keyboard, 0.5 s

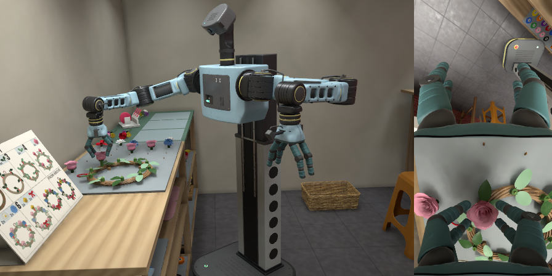R -494 424 1475, -2 99 10, 98 0 18, 40, tips 19 -28 130, 19 29 130, -19 30 130, -19 -30 131. L 231 354 987, 0 100 0, -55 0 84, 112, tips 19 66 131, 19 -66 131, -19 -66 131, -19 66 131. Base. Camera 513, -1 25 97, 100 5 0

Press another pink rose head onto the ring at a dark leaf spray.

R> a30 r32 w68 k4 e4 z17 thumb 0 1 1 index 0 -1 1 middle 0 -1 1 ring 0 2 0
